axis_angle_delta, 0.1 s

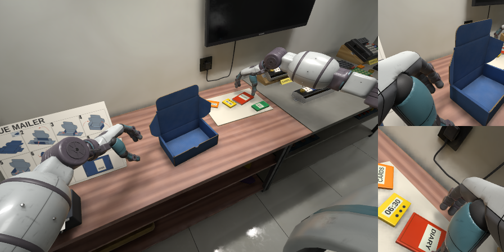R 904 -344 81, 2 0 -100, 97 25 2, 95, tips 21 0 153, 30 116 154, 5 116 155. L 665 349 163, -1 -52 -85, -94 29 -17, 70, tips 22 -13 153, 30 -103 154, 6 -103 154. Base. Camera 165 333 697, 67 -27 -69, -41 -91 -4

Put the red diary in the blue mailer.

right position: -0.1 0.1 -1.2; gripper: 9.5; thumb: 0.0 0.0 0.0; index: 0.0 -0.1 0.0
left position: 0.0 0.0 0.0; thumb: 0.0 0.0 0.0; index: 0.0 0.0 0.0; middle: 0.0 0.0 0.0
base: 0.0 0.0 0.0
